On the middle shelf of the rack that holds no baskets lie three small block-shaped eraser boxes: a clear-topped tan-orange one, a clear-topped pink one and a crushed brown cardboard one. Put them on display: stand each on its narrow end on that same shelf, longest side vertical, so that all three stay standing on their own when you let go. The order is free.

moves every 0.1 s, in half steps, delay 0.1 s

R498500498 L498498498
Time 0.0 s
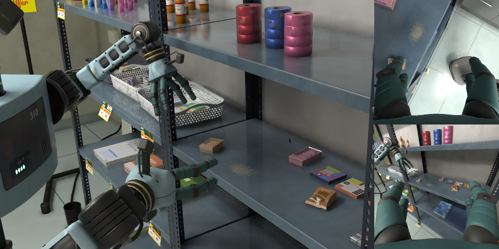C520 R489600464543508590590504457112t519434631i519566631m481566631r481434631e399633402 L483619608533590472444495417112t519566631i519434631m481434631r481566631e402612634

R498504498 L498504498
R496514498e500516500 L498514498e500516500
R496530500e500532500 L496530500e500532500
R496548500e500548500 L496548500e498548500
R498564500e498558502 L498562500e496558498
R498564498e498560502 L498564498e496558498
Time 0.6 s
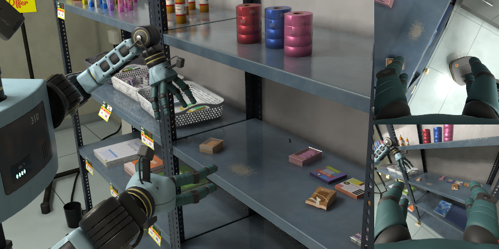C520 R489604464543508590590504457112t519434631i519566631m481566631r481434631e399637402 L483623608533590472444494417112t519566631i519434631m481434631r481566631e402616634

R498562498e498560502 L498562498e498558498
R498558498e500558500 L498556498e500556500
R498558498e500558500 L498556498e500558500
R498554498e502556500 L498554500e502556500
R496554498e500556500 L498554500e500556500
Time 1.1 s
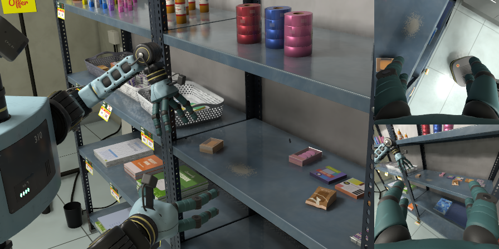C520 R489616464543508590590504457112t519434631i519566631m481566631r481434631e399648402 L483635608533590472444494417112t519566631i519434631m481434631r481566631e402627634

R496552500e500556500 L498552500e500556500
R496550500e502554500 L496550498e502554500
R498542500e506550497 L496540498e506550501
R498526498e506536497 L498526498e506536503
Re504520498
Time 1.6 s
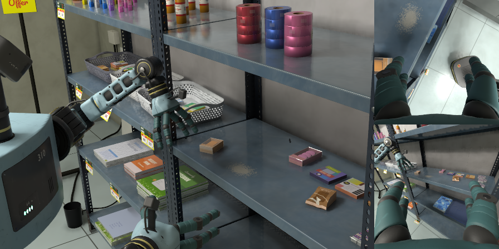C520 R489627465543508590590504457112t519434631i519566631m481566631r481434631e399659402 L483646608533590472444495417112t519566631i519434631m481434631r481566631e402638634

hold
hold
hold
L513502486488506487500t500490500i500510500m500510500r500490500
L533506470475512475500t500488500i500512500m500512500r500488500
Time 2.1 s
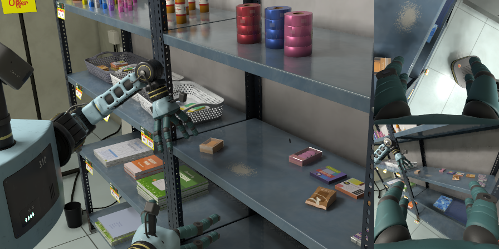C520 R489628464543508590590504457112t519434631i519566631m481566631r481434631e399662402 L483647608533590472444494417112t519566631i519434631m481434631r481566631e402640634

L557508455453514459500t500489500i500511500m500511500r500488500
R498500500 L574510447434510449500t500490500i500511500m500511500r500489500
L586512444416500449500t500497501i500505501m500505501r500495501
L594516443403490459500t500488501i500518501m500518501r500483501
L596520440396484476500t500498500i500503500m500503500r500497500
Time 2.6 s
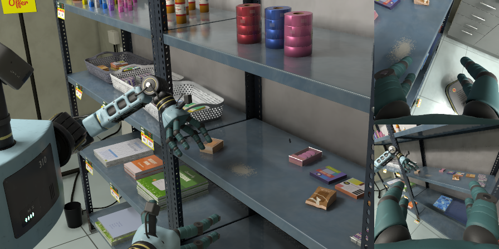C520 R489628464543508590590504457112t519434631i519566631m481566631r481434631e400662402 L496649598551562440436481426085t519551632i519450632m481450632r481550632e400649631

L597522434394482492500t500490500i500515500m500515500r500484500
L596520426400488508500t500503499i500497499m500497499r500503499e551554470
L593516419410494519500i500495499m500495499r500505499
L591512417420500525500
L591506417433504530500
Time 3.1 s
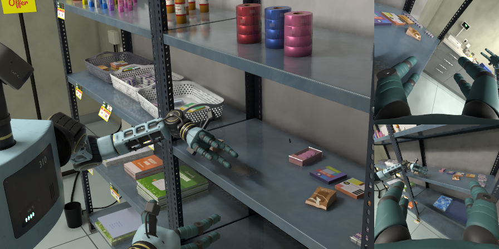C520 R489628464543508590590504457112t519434631i519566631m481566631r481434631e400662402 L515652583557513419442437449076t519547631i519455632m481455632r481545632e408661624

L590498423443508533500
L589492431454508536500
L588490441462508537500
L589488451470506540500
L586486462477506541500
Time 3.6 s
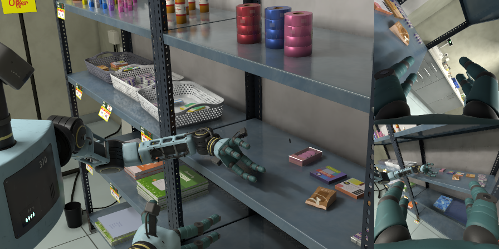C520 R489628464543508590590504457112t519434631i519566631m481566631r481434631e399662402 L533651569552495415458412479080t519548631i519452631m481452631r481548631e427663620

L585486470485504544500
L584488476491500547500
L582492480496498551500
L578496481502496552500
L572502479508494553500
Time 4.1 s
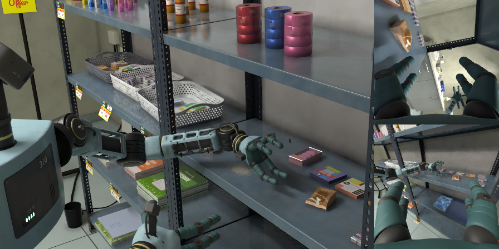C520 R489628464543508590590504457112t519434631i519566631m481566631r481434631e399662402 L550650563550503413487402489080t519548631i519452631m481452631r481548631e445657616

L567506472517490556500
L561512467527488555500
L554516461537484554500
L545520458548482551500
L538518459562478545500
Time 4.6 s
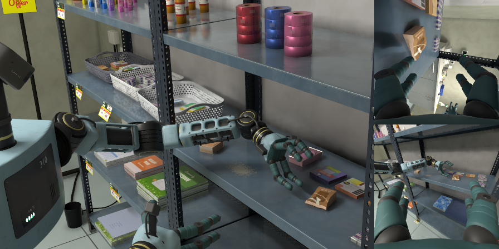C520 R489628464543508590590504457112t519434631i519566631m481566631r481434631e399662402 L563653557548533419524406476080t519548631i519452631m481452631r481548631e459646609

L530514462575476540500
L523506469586474528500
L517498476597472519500
L512496480605470506500
L508494483612468497500
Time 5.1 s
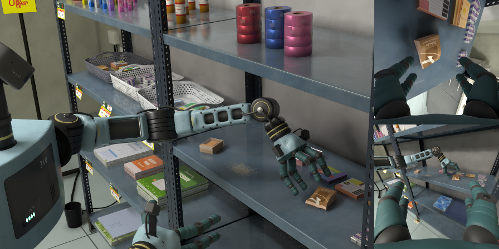C520 R489628464543508590590504457112t519434631i519566631m481566631r481434631e399662402 L569658551545578457550438439080t519548631i519452631m481452631r481548631e471631598

L506496481615468485500
L508498479614468473500
L509498475606474463500
L509496473598480456500
L507492473579490456500
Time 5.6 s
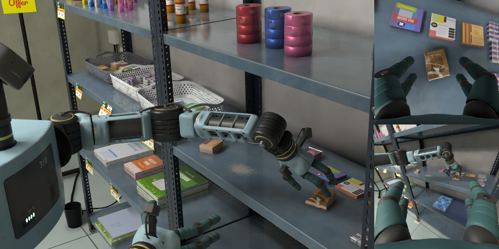C520 R489628464543508590590504457112t519434631i519566631m481566631r481434631e399662402 L571658548557577529560485422080t519548631i519452631m481452631r481548631e477623579

L505490477562496463500e504504433
L502492484539498473500e501502454
hold
hold
hold
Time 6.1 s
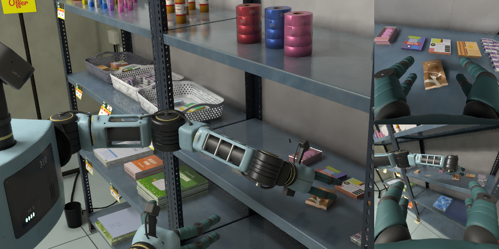C520 R489628464543508590590504457112t519434631i519566631m481566631r481434631e399661402 L573656545569549554562499421080t519548631i519452631m481452631r481548631e478623568

hold
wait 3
L495500505
hold
hold
hold
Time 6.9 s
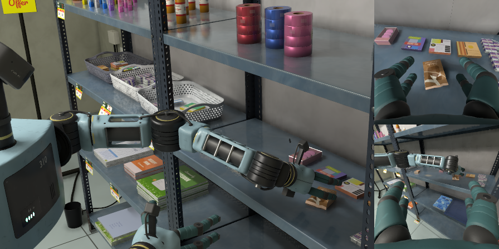C520 R489628464543508590590504457112t519434631i519566631m481566631r481434631e399661402 L573656545569549554562500421080t519548631i519452631m481452631r481548631e478623568

hold
L503512508t500496500i500504500m500504500r500496500
L508526513t500494500i500509500m500509500r500491500e497502494
L512538519t500496500i500504500m500504500r500497500e497506492
L512542521500502500500t500492500i500511500m500511500r500489500
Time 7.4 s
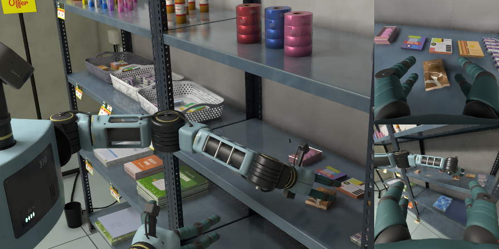C520 R489628464543508590590504457112t519434631i519566631m481566631r481434631e399661402 L574659547569549554562500421071t519544631i519457631m481457631r481543631e478623568

L512538519t500501500i500499500m500499500r500501500
L508532515t500502500r500502500
L505520511500500500500
L501510506t500501500
hold
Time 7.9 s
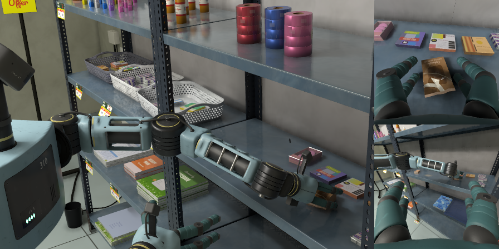C520 R489628464543508590590504457112t519434631i519566631m481566631r481434631e399662402 L576665550569549554561500421070t519544631i519457631m481458631r481543631e478625567

Lm500499500
Li500499500
hold
Lt500495500i500505500m500505500r500495500
Lt500489500i500511500m500511500r500489500
Lt500489500i500511500m500511500r500489500
Lt500497499i500505499m500505499r500495499
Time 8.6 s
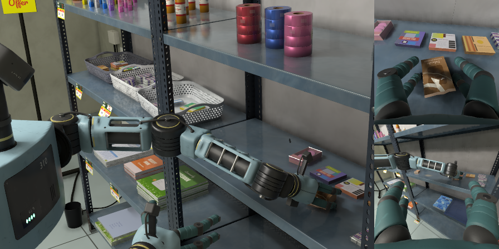C520 R489628464543508590590504457112t519434631i519566631m481566631r481434631e399662402 L576666550569549554561500421058t519537631i519463631m481463631r481537631e478626567

Lt500494499i500510498m500510498r500490498
Lt500491498i500515497m500517497r500483497
Li500514497m500517497r500483497
Lt500495499i500508498m500515497r500485497
Lt500505501i500491502m500503500r500497500
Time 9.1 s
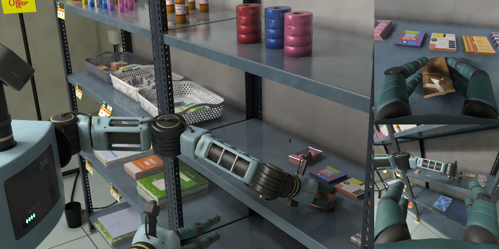C520 R489628464543508590590504457112t519434631i519566631m481566631r481434631e399662402 L576666550569549554561500421031t519526629i519479629m481466631r481534631e478626567

Lt500506502m500504501
Lm500505500r500496500
Lm500506500r500495500
Lm500507499r500494500
Lm500508499
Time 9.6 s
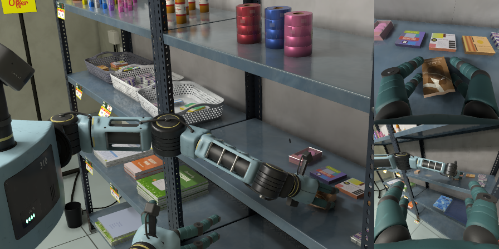C520 R489628464543508590590504457112t519434631i519566631m481566631r481434631e399662402 L576666550569549554561500421046t519531631i519469631m481465632r481535631e478626567

Lr500493500
L498496502m500509499r500492500
L500488500r500491499
L502476498496498498500m500510499r500491499
L505462495473488489500r500490499
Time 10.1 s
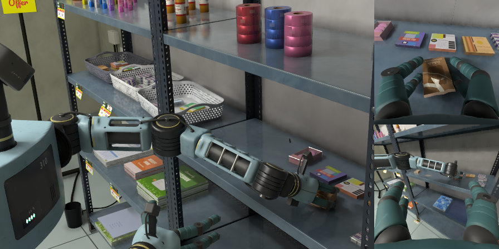C520 R489628464543508590590504457112t519434631i519566631m481566631r481434631e399662402 L576665550569549554561500421046t519531631i519469631m481466631r481534632e478625567

L507452493447476478500m500511499
L505454495422460469500m500511498r500489498
L498464498405450465500m500512498
L490476503397442466500r500488498
L482486504394438468500m500513498
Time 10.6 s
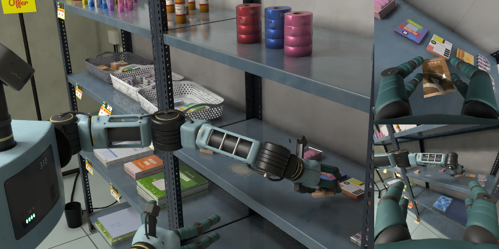C520 R489628464543507590590504457112t519434631i519566631m481566631r481434631e399662402 L577658548567559545573459445046t519531631i519469631m481466631r481534632e478622568

L477492507394432472500r500488498
L470496505395428476500m500514498r500487498
L464500504397424480500m500515497
L458504503399422484500r500486497
L452506504402420489500m500516497
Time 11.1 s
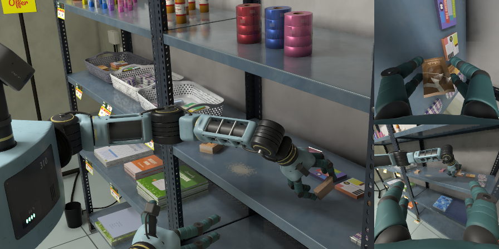C520 R489628464543508590590504457112t519434631i519566631m481566631r481434631e399662402 L573657548562574527570432523047t519531631i519469631m481466631r481534632e477624578

L450508506405418495500r500485497
L448510506413422500500m500516497
L452510506424428503500m500517497r500485497
L458510503440442505500m500517496r500484497
L464512504456456505500m500518496
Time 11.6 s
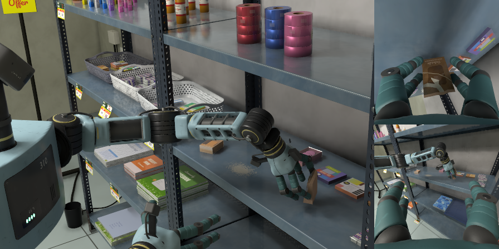C520 R489628464543508590590504457112t519434631i519566631m481566631r481434631e399662402 L563659549554583510538465586047t519531631i519469631m481466631r481534631e475629589

L476508503472472503500r500483497
Lm500518496
Lm500519496
L496500500r500482496
hold
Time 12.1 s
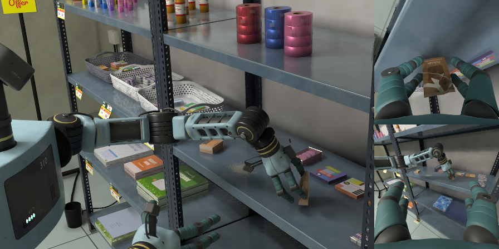C520 R489628464543508590590504457112t519434631i519566631m481566631r481434631e399662402 L560661549552585505524480595047t519531631i519469631m481466631r481534631e473631593

Lm500520496r500481496
L498500500m500520495
L498508500m500521495r500480496
L498516500
L496518500
L496516500m500522495r500479495
L496510500
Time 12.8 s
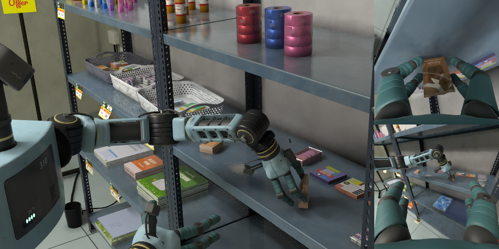C520 R489628464543508590590504457112t519434631i519566631m481566631r481434631e399662402 L560663549552586505524480595047t519531631i519469631m481467631r481533631e473632593

L498506500
Lm500523494r500478495
hold
Lr500477495
Lm500524494
Lt500506500i500494500m500518496r500483496
Lt500515500i500485500m500508499r500493499
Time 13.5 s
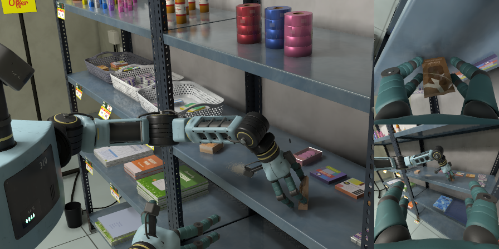C520 R489628464543508590590504457112t519434631i519566631m481566631r481434631e399662402 L560664549552585505524480595047t519531631i519469631m481467631r481533631e473633593

Lm500505499r500495499
Lm500503500r500497500
Lm500501500r500499500
Lm500499500r500501500
Lm500497500r500503500
Lm500495500r500504500
Lm500493500r500507500
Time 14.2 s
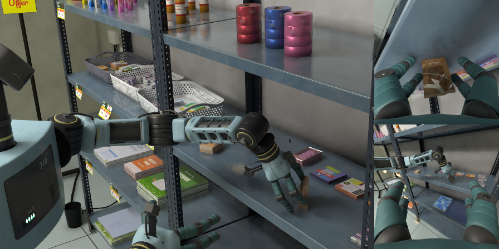C520 R489628464543508590590504457112t519434631i519566631m481566631r481434631e399662402 L560664549552586505524480595076t519546631i519454631m481464631r481536631e473633593

Lm500491500r500508500
Lr500507500
Lm500495500
L496496500
L488486503
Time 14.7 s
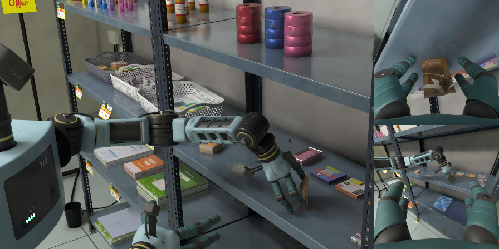C520 R489628464543508590590504457112t519434631i519566631m481566631r481434631e399662402 L560664549552586505524480595076t519546631i519454631m481455631r481545631e473633593

L479472509506506499500
L477460525524528499500
L479454545548552500500
L490458568569572502500
L502462584579582505500
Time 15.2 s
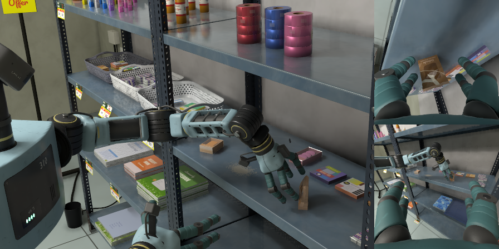C520 R489628464543508590590504457112t519434631i519566631m481566631r481434631e399662402 L557658553553584509539466585076t519546631i519454631m481454631r481546631e471631597

L512470599586586508500
L521476608588586512500
L526482616588584516500
L532488619589582520500
L537492625589578522500
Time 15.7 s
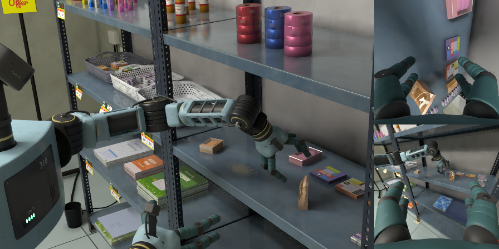C520 R489628464543508590590504457112t519434631i519566631m481566631r481434631e399662402 L560653574558578524576438521076t519546631i519454631m481454631r481546631e468625604

L541496626590576526500
L545504628590574528500
L547508627588570530500
L546516619582564531500
L545518608576556529500
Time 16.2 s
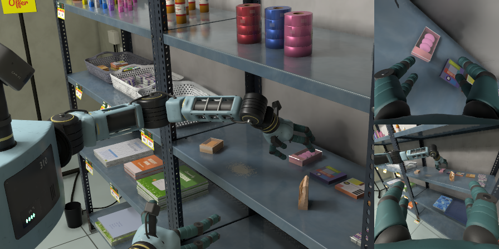C520 R489628464543508590590504457112t519434631i519566631m481566631r481434631e399662402 L570654599560570539577463448076t519546631i519454631m481454631r481546631e466623607

L536522584564546527500
L529522559549536520500
L516516532532522512500
L508508515517512506500
hold
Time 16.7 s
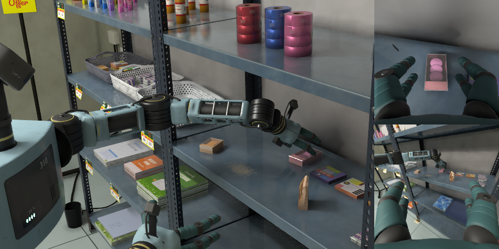C520 R489628464543508590590504457112t519434631i519566631m481566631r481434631e399662402 L576658613561564547562498422076t519546631i519454631m481454631r481546631e467623605

hold
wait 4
L498498496
hold
hold
hold
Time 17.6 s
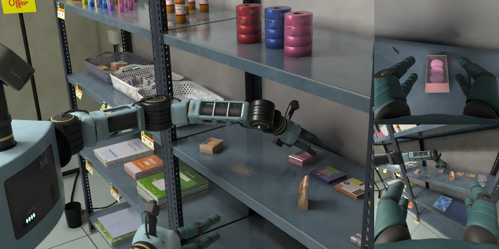C520 R489628464543508590590504457112t519434631i519566631m481566631r481434631e399662402 L577658613562563547561500421076t519546631i519454631m481454631r481546631e468624605

L500508500t500496500i500504500m500504500r500496500
L504518504500498500500
L511528509t500500499i500501500m500501500r500499500
L513532511t500496500i500507500m500507500r500493500
L511532511t500499500i500501500m500501500r500499500
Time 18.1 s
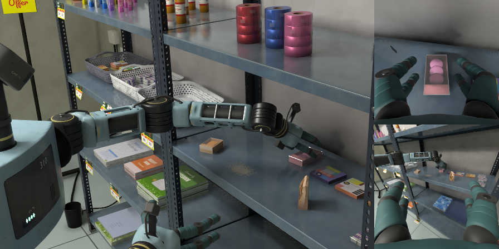C520 R489628464543508590590504457112t519434631i519566631m481566631r481434631e399662402 L578661614561563548562500421071t519544631i519457631m481457631r481543631e469624603

L509526507t500495500i500507500m500506500r500494500
L505516505t500499500i500499500m500499500r500501500
L500508502t500501500
Lt500502500
Lt500501500
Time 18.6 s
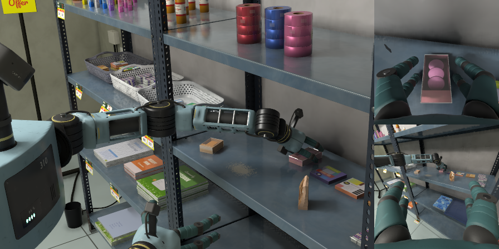C520 R489628464543508590590504457112t519434631i519566631m481566631r481434631e399662402 L580666615561563548562500421065t519541631i519459631m481460631r481541631e470626600

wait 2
Lt500490500i500505500m500510500r500490500
hold
Lt500495500i500505500m500505500r500495500
Lt500497500i500505500m500504500r500496500
Lt500498500i500505500m500501500r500499500
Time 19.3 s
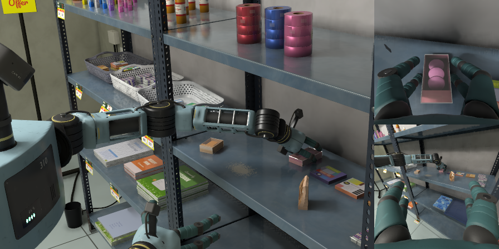C520 R489628464543508590590504457112t519434631i519566631m481566631r481434631e399662402 L580666615561563548562500421054t519533631i519463631m481466631r481534631e470626600

Lt500499500i500501500
Lt500497499i500504499m500506499r500494499
Lt500494499i500509499m500511498r500489498
L496492500t500493499i500511499m500513498r500487498
L496482500t500502501i500500501m500501500r500499500
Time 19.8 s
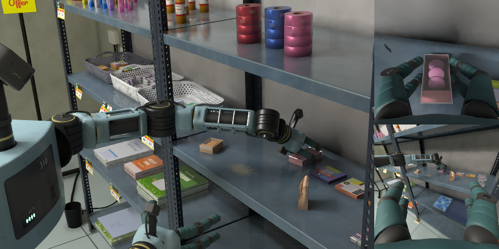C520 R489628464543508590590504457112t519434631i519566631m481566631r481434631e399662402 L580666615561563548562500421042t519528630i519471630m481468631r481532631e470626600

L489466507487490491500t500504501i500496501m500501500r500499500
L480450516463476480500r500498500
L471446526438458467500m500503500
L467454528415444460500
L465466526402434455500r500497500e468494550
